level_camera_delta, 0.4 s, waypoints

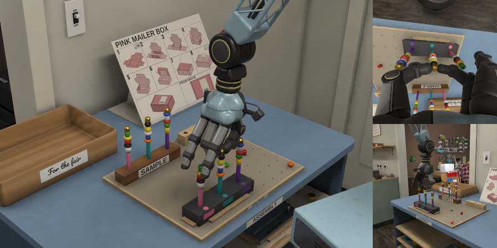R 94 752 1199, -6 100 -7, -65 -9 -76, 9, tips 0 -18 157, 30 100 175, 0 14 160, -30 99 175. Camera 919, 1 49 87, 100 -1 0

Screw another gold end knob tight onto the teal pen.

R499500501500596499491t500506497i500499501m500490496r500499501
